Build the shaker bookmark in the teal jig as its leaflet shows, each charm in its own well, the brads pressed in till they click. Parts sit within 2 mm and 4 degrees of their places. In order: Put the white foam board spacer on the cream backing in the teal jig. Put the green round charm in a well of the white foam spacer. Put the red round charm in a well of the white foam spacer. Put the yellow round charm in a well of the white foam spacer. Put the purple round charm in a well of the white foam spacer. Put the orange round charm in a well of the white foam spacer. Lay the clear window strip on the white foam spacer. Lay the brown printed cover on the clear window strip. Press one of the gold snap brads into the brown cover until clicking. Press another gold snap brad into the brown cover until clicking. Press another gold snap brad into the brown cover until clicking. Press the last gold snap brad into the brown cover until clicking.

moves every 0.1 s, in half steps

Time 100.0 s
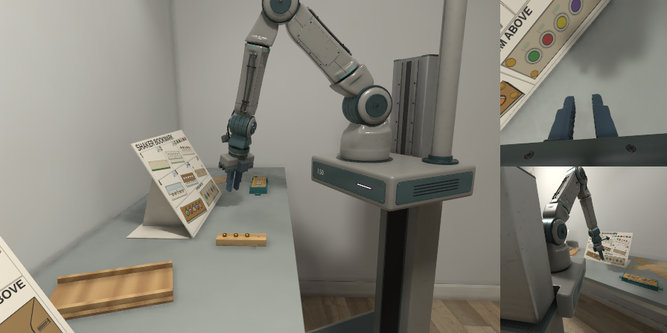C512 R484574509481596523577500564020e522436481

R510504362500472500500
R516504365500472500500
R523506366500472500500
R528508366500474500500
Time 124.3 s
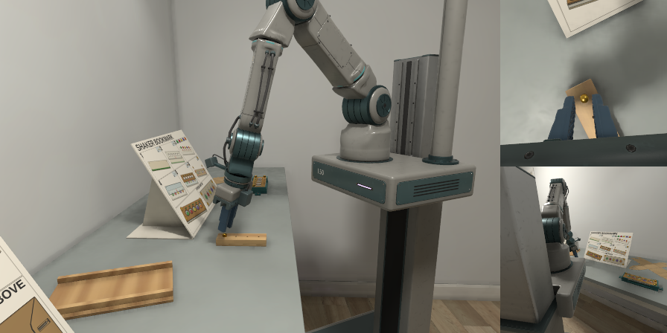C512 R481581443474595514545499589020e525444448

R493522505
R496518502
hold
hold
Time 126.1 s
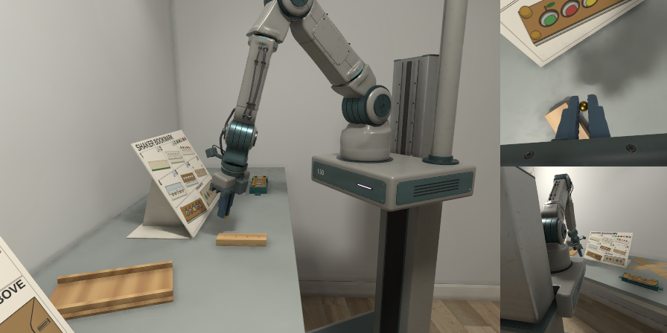C512 R479576458476596517557500582010e525439459

R503490609501532501500
R507492607500532500500
R511494606500532500500
R516496607501532499500
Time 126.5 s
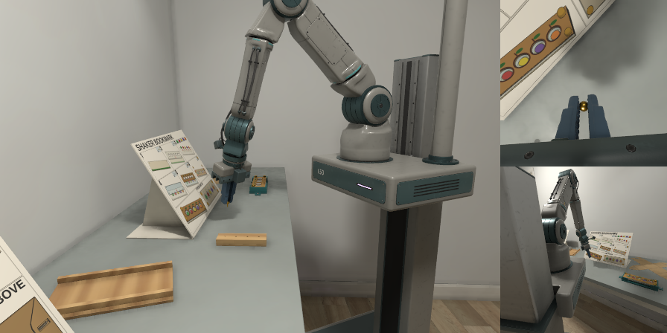C512 R481574481481596522576500566010e524437468

R520496605501532499500
R523496605500532500500
R527498604501530501500
R530500604501530501500
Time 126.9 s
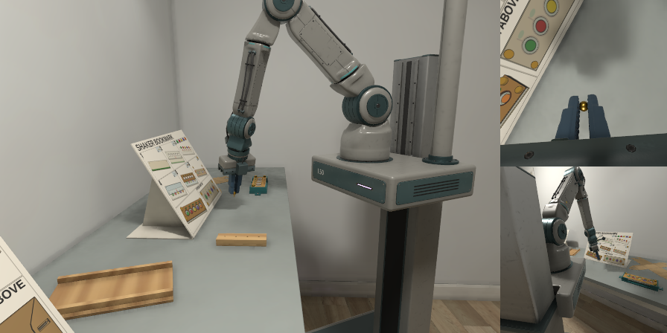C512 R486574504486595526589500546010e523436479

R535502600500532500500
R538502600500532500500
R542504599501532499500
R548506596501532499500
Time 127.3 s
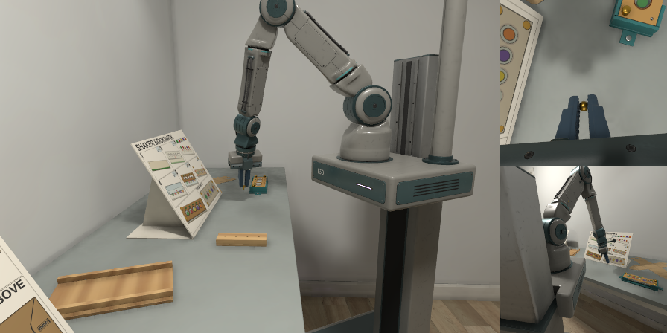C512 R495574526493595529597500523010e522436490

R552508594500532500500
R553508593500530500500
R553510587500530500500
R550510579500528500500
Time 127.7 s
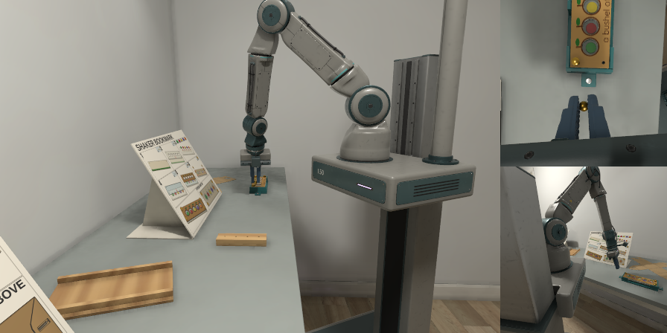C512 R506576546500596529600500500010e522438504

R539506558501522501500
R526504537501514501500
R512502516501506499500
R505500507
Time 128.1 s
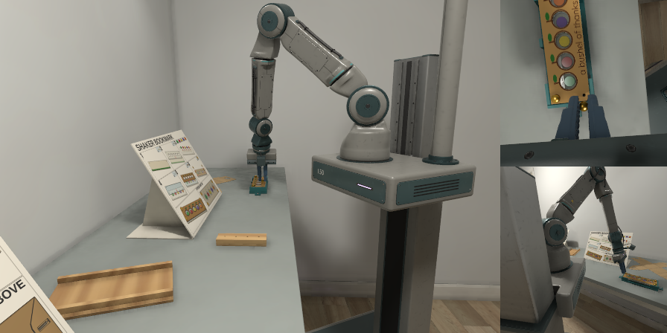C512 R512578555504595530599500488010e522439510

R501500501500500500500
hold
hold
R500506506
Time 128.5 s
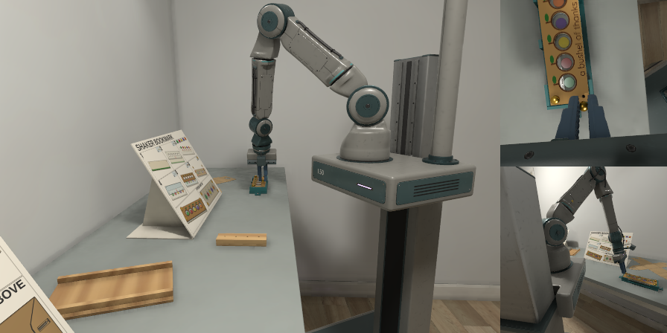C512 R512578555504595530599500488010e522439510

R500514511
R500516511
R500514506
R499512501
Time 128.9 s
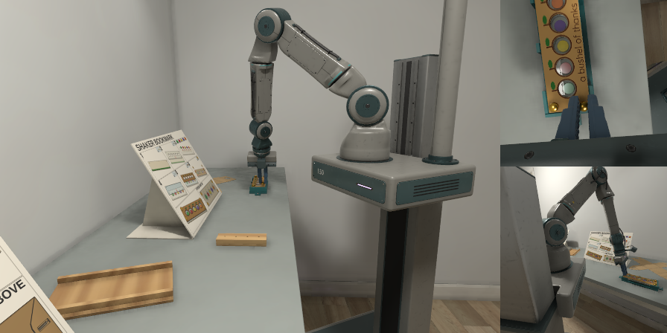C512 R513580557504595530599500488010e520443511

R500512500
R500508500
hold
hold
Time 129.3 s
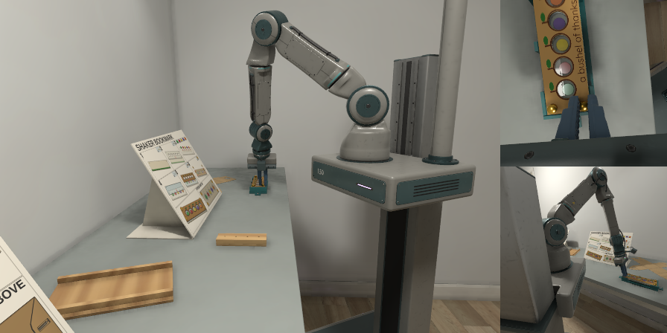C512 R513582557504595530599500488010e518444510

R500508500
R500518500
R500520500
R500524500
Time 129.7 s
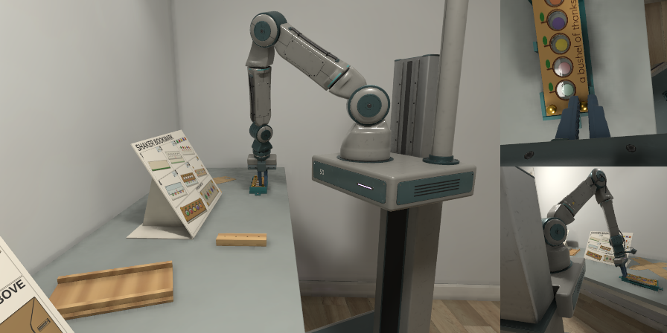C512 R513583557503595530599500488010e516446509

hold
hold
R500512500
R500502500
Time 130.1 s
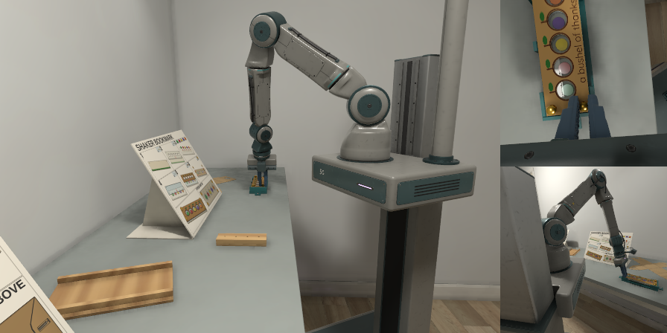C512 R512583557504595530599500488010e516446509

R500500500
hold
hold
hold
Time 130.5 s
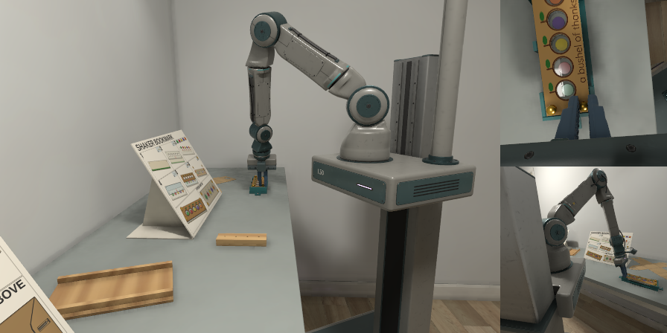C512 R512583557504595530599500488010e517445510

R500500500500500500510
hold
R504500498
hold
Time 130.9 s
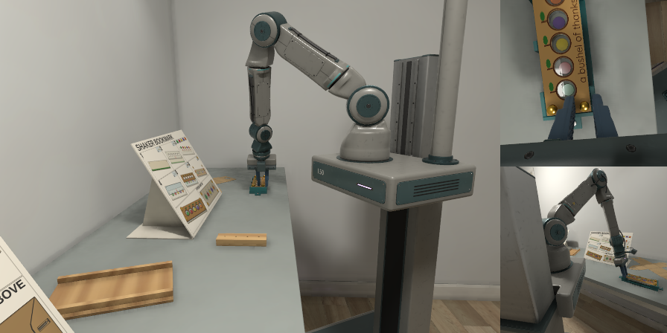C512 R513583557504595530599500488020e517445510

R500488500
R499468501
R501446514
R503432538
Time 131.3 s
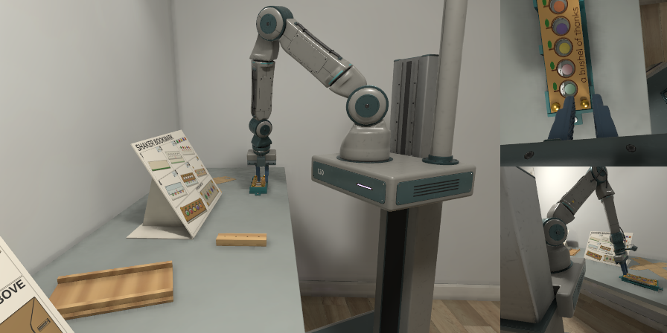C512 R512577558504595530599500488020e524439514

R502428559497500500540
R503428571
R504430572500500500500
R503434568
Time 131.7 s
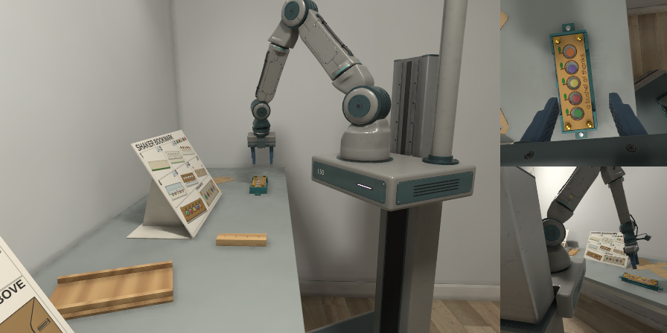C512 R513561573504595530599500488060e545430527

R501444555
R502460540
R501478523
hold
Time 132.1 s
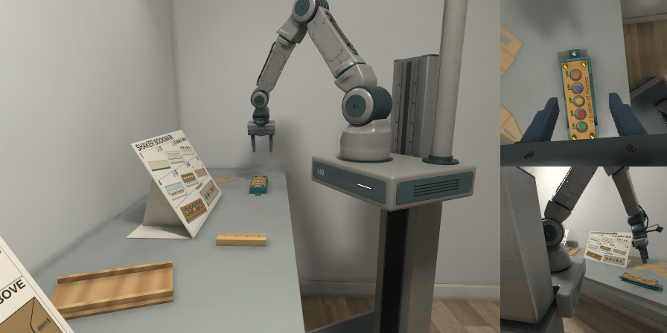C512 R514552582504595530599500488060e553427530

hold
R500500500
hold
hold
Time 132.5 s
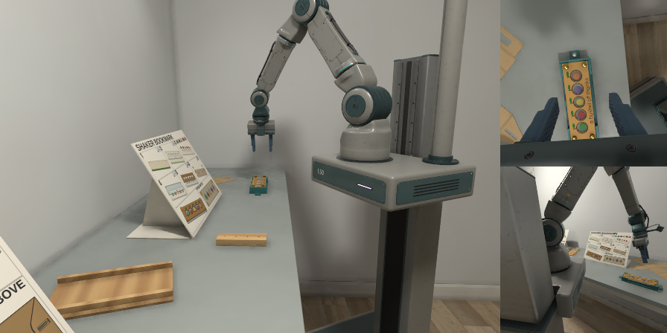C512 R514552582504595530599500488060e553427530

hold
hold
hold
hold
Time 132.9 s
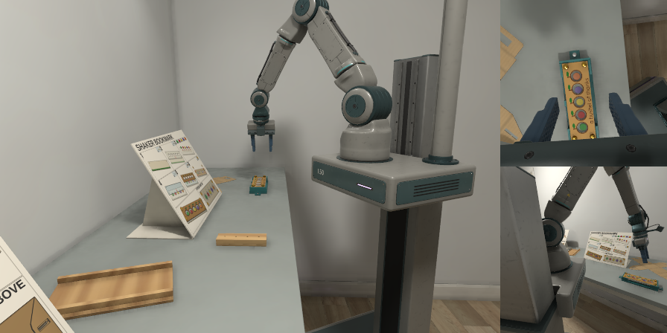C512 R514552582504595530599500488060e553427530

done
